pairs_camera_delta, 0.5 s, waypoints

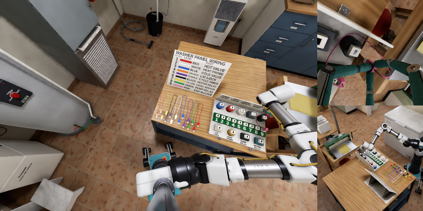R 829 72 785, 57 48 67, 75 3 -66, 7, tips 0 -4 198, 13 7 199, -10 5 199. Base. Head -11 69. Camera 886, -1 -36 -93

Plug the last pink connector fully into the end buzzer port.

position x=-12 y=+2 z=+19 rotation rx=-0.3 ry=+1.0 rz=-0.4 grip=-1 thumb thumb_x=+0 thumb_y=+1 thumb_z=+0 index index_x=-24 index_y=-5 index_z=-9 middle middle_x=+25 middle_y=-4 middle_z=-10 | base forward=+0 left=+0 turn_left=+0.0
